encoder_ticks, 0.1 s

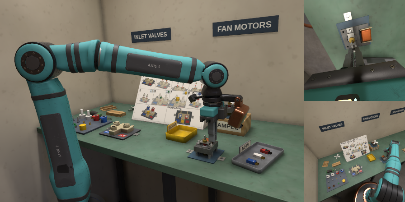R joints 47 -11 114 0 77 37, 392 -351 77, 1 0 -100, 99 11 1, 8. Camera -300 -704 411, 72 65 -24, 66 -75 -7
2581,1928,3342,2053,2919,2468,8

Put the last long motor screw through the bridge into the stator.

2580,1931,3355,2053,2904,2469,0
